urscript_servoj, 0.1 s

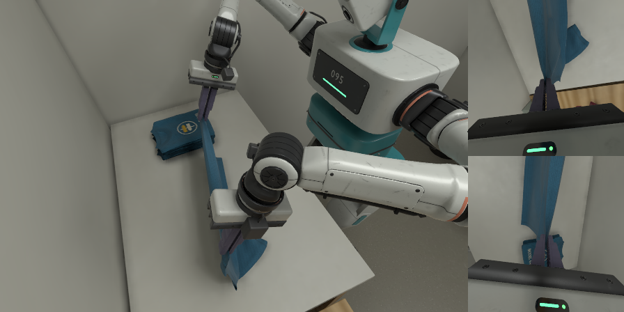R joints 136 32 -122 108 -75 71 -13, 493 -161 247, 34 -7 -94, 92 -18 35, 6. L joints 125 46 -117 91 -76 72 -60, 574 257 247, 34 -7 -94, -92 18 -35, 4. Torso joints 314. Base. Camera 610 458 747, -21 -63 -75, -92 38 -6
servoj([2.3723, 0.5631, -2.1264, 1.8822, -1.3035, 1.2469, -0.2303]) # right
rq_move(243) # right
servoj([2.1848, 0.7965, -2.0375, 1.5813, -1.3271, 1.2557, -1.0548]) # left
rq_move(248) # left
set_torso([0.314])
set_base([0.000, 0.000, 0.0000])

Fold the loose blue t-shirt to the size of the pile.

servoj([2.3276, 0.5505, -2.1473, 1.8540, -1.3572, 1.2093, -0.2305]) # right
rq_move(242) # right
servoj([2.1348, 0.7695, -2.0390, 1.5426, -1.3532, 1.2043, -1.0598]) # left
rq_move(255) # left
set_base([0.000, 0.000, 0.0002])
